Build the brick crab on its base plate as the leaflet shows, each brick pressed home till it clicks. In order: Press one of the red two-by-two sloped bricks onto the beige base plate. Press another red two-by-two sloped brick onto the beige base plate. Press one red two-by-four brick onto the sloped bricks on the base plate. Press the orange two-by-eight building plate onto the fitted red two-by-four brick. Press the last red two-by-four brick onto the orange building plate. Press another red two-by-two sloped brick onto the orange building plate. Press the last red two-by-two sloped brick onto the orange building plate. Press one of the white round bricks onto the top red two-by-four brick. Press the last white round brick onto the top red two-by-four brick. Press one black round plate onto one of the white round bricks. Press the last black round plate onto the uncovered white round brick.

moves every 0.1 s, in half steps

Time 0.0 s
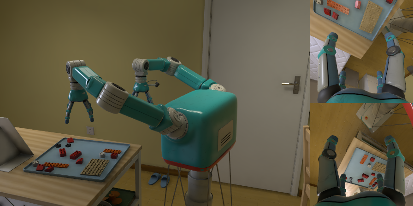C517 R483629675500600500445500416126t500427623i572500623m500572623r428500623e526588731 L418618589500600500554500584126t500573623i573500623m500427623r427500623e462581534

R501498498 L501498498
B500500502
B500500506
B499500514
R503496499 B499500522
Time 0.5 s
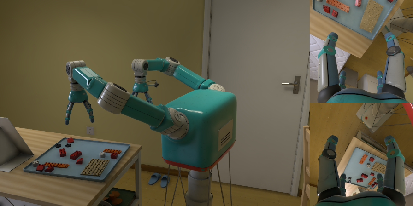C517 R482629673500600500447500415126t500427623i572500623m500572623r428500623e525588730 L419618585500600499552500585126t500573623i573500623m500427623r427500623e464581533

B499501528
L504496498 B499502533
B498503539
R499498497 B498504545
B498505551
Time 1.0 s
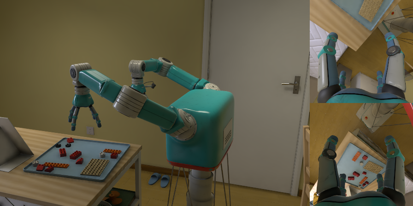C517 R478629663500600500459500409126t500427623i572500623m500572623r428500623e513588726 L429618567500600500540500592126t500573623i573500623m500427623r427500623e479581522

L501498498 B498507555
B497508561
L501498498 B497510566
B497512570
R501498498 B497514573
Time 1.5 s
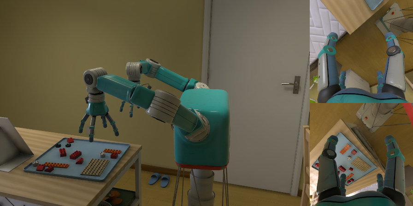C517 R475629645500600500482500402126t500427623i572500623m500572623r428500623e495588715 L449618540500600500517500598126t500573623i573500623m500427623r427500623e507581508

B497517576
B497519581
B497521583
L501498498 B498524586
B499526590
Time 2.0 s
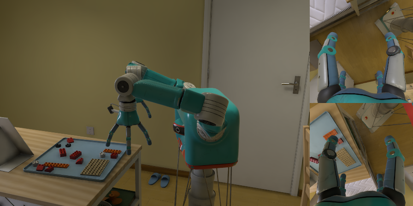C517 R476629622500600500511500401126t500427623i572500623m500572623r428500623e476588695 L482618514500600500488500599126t500573623i573500623m500427623r427500623e546581501

R501498498 B500528590
B502531587
R500498500 B502533583
B503536570
B502539566
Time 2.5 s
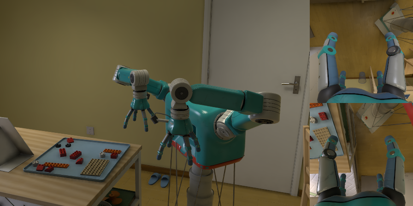C517 R484629596500600500543500410126t500427623i572500623m500572623r428500623e460588666 L526618497501600500456500590126t500573623i573500623m500427623r427500623e590581505

B501541569
B501544561
B500546561
B500548558
B500551550
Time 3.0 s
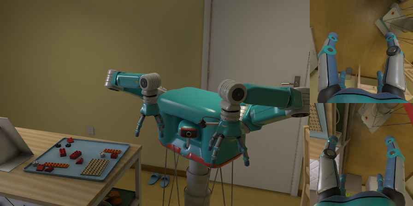C517 R496629578500600500567500426126t500427623i572500623m500572623r428500623e453588636 L564618494500600500432500573126t500573623i573500623m500427623r427500623e624581521

B500553546
L498498499 B500555538
B499557533
B498559527
B498561526
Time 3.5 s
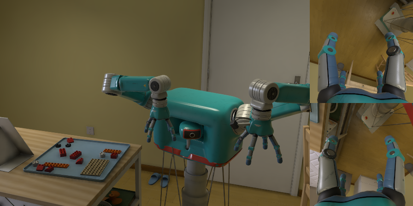C517 R506629567500600500579500439126t500427623i572500623m500572623r428500623e453588616 L587618497501600500420501560126t500573623i573500623m500427623r427500623e643581536

B497562527
L503498499 B498564515
B497564512
B497565505
L500498500 B497566498
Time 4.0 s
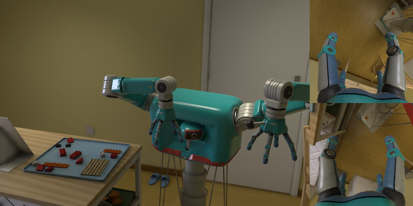C517 R511629562500600500584500446126t500427623i572500623m500572623r428500623e454588605 L598618499500600500415500553126t500573623i573500623m500427623r427500623e651581544

B498566499
R501498503 B507566497
B520567485
L493502492 B526566480
B523566478
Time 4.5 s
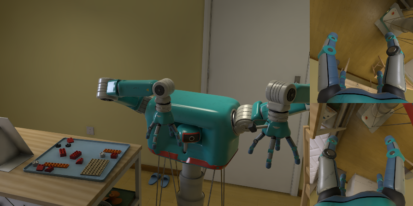C517 R507630551500600500586500449126t500427623i572500623m500572623r428500623e451588594 L596618490501600500413500550126t500573623i573500623m500427623r427500623e649581540

B511566478
R508492514
hold
hold
hold
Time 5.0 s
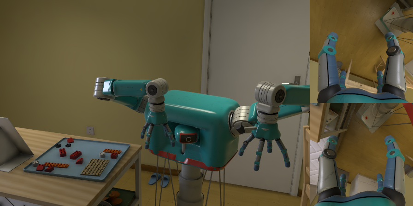C517 R503629552500600500584500445126t500427623i572500623m500572623r428500623e447588597 L590618488501600500416501554126t500573623i573500623m500427623r427500623e643581531

R509496500
hold
hold
hold
hold
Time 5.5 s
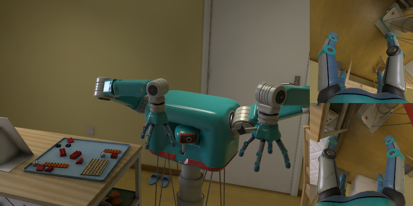C517 R502629552500600500583500444126t500427623i572500623m500572623r428500623e447588597 L587618486501600500417500555126t500573623i573500623m500427623r427500623e643581531

B500500503
Ri504500498r496500498
Ri511500494r489500494 L498500496
R502500497500500500500i517500491r483500491 L508498502
hold
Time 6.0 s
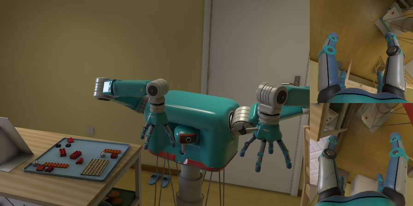C517 R503629552500600500583500444126t500427623i585500617m500572623r415500617e447588596 L589618487500600500416500555126t500573623i573500623m500427623r427500623e643581531

Ri511500493r489500493 L501496503
Ri507500494r493500494
R497500498 L495500497
Ri506500495r494500495 L501496503
R501496507500502500500t500503500i504500497m500497500r496500497
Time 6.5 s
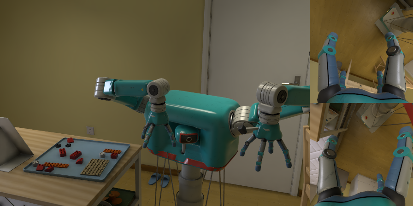C517 R503629552500600499583500445126t500427623i595500609m500572623r405500609e447588596 L589618487500600500416500555126t500573623i573500623m500427623r427500623e643581531

R483504518500506500500t500512500m500489500
R462512531500512500500t500512500m500488500
R443520548500518500500t500511500m500489500 L499498502
R431524562500522500500t500507499m500490499
R426528566500522500500t500506500m500489500
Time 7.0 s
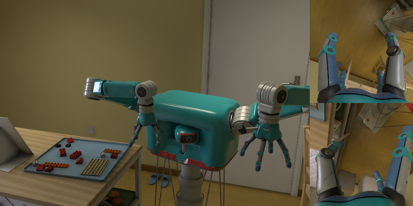C517 R489635564500600499574500433101t500443623i596500608m500557623r404500608e434590605 L588618487500600500416500555126t500573623i573500623m500427623r427500623e643581531

R426528566500522500500t500505500m500489500e429510573
R424528565502524501500t500505500m500488500e434510580
R424528565503524499500t500506500m500488500e439516583
R426528566503524499500t500508500m500488500
R426528566500524500500t500508500m500488500
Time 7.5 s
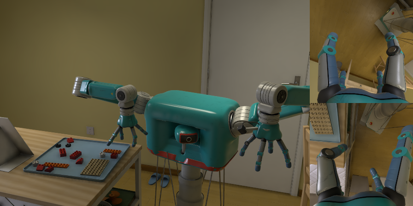C517 R469643581500600500557500418075t500452623i596500608m500540623r404500608e417594627 L588618487500600500416500555126t500573623i573500623m500427623r427500623e643581531

R424528565500524500500t500508500m500488500
R424528565500524500500t500507500m500489500
R424528565502524501500t500511500m500494500
R424528565502522501500t500512500m500496500
R424528565500522500500t500512500
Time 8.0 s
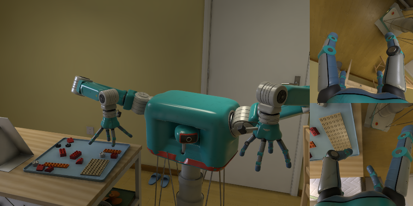C517 R448652599500600500537500407049t500466623i596500608m500529623r404500608e408600656 L588618487500600500416500555126t500573623i573500623m500427623r427500623e643581531

R424528565500524500500t500506498i499500501m500488496r501500501
R424528565502524501500t500502500i500500499m500499500r500500499
R426528566501524503500t500502500
R426528566499524502500
R424528565500524500500i502500499
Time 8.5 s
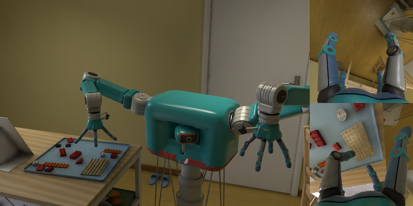C517 R427660617500600500515500401041t500472623i594500611m500527623r407500611e414601686 L588618487500600500416500555126t500573623i573500623m500427623r427500623e643581531

R424530565500524500500i502500498r498500498
R424530565500524500500i503500497r498500498
R428528563500522500500r498500498
R434528557502520501500i501500499r498500498
R448526544501516503500r498500498
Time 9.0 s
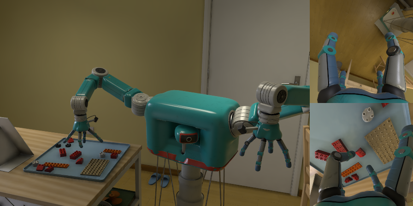C517 R408669634500600500495500400042t500472623i596500608m500527623r408500612e423598701 L588618487501600500416500555126t500573623i573500623m500427623r427500623e643581531

R465520529499510502500r498500498
R484510516500506500500r498500498
Rr498500498
hold
R500496500
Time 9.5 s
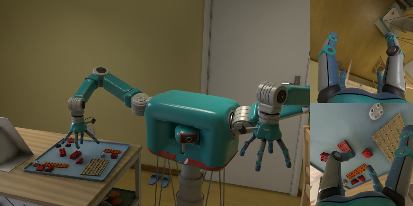C517 R405671637500600500491500400042t500472623i596500608m500527623r410500614e425598703 L588618487501600500416500555126t500573623i573500623m500427623r427500623e643581531

Rr496500497
hold
hold
Rr497500497
Rr497500497
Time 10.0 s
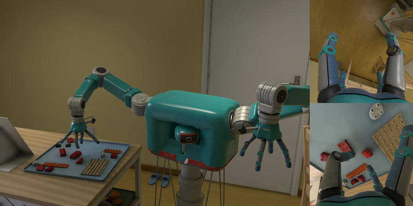C517 R404671637500600500491500400042t500472623i596500608m500527623r407500611e425598703 L588618487501600500416500555126t500573623i573500623m500427623r427500623e643581531

R502496501r497500497
Rr498500498
hold
hold
R502516485500498500500r496500496
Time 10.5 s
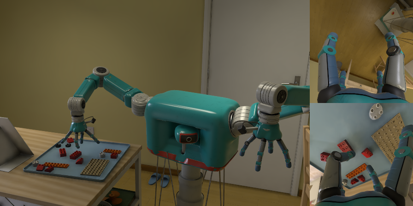C517 R405671636500600500491500400042t500472623i596500608m500527623r408500613e425598703 L588618487500600500416500555126t500573623i573500623m500427623r427500623e643581531

R502538469
R501558466500498500500
R501568473500498500500
R503560483
R503542495
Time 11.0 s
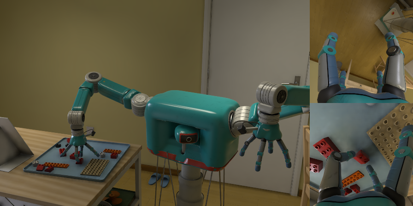C517 R405687629500600500493500400042t500472623i596500608m500527623r408500612e417604694 L588618487501600500416500555126t500573623i573500623m500427623r427500623e643581531

R500520500
hold
hold
hold
R502498501
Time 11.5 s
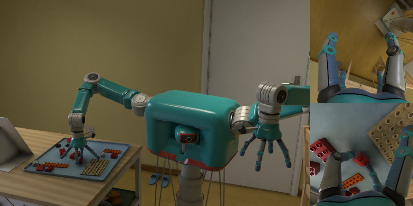C517 R405689629500600500493500400042t500472623i596500608m500527623r408500612e416605693 L588618487500600500416500555126t500573623i573500623m500427623r427500623e643581531

hold
hold
hold
Rt500505500m500495500
hold
